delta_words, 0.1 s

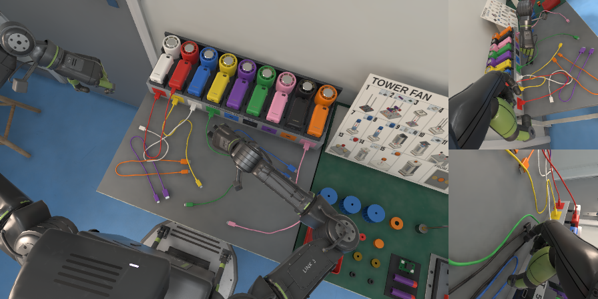R 28 928 353, 31 78 55, -94 16 31, 50, tips 15 2 124, 15 91 125, 7 43 74, -9 40 65, -21 39 59. L -349 729 411, 1 100 0, -100 1 7, 26, tips 16 -19 106, 16 -75 107, 6 -44 74, -10 -40 66, -21 -39 59. Base. Camera 951, 1 95 32, 100 -1 0

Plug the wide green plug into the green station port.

R left 3 down 2 away 13 tipaway 0 close 1t500500500i500500500m500500500r500500500l500500499 L right 0t500500500i500500500m500500500r500500500l500500499 B500500500
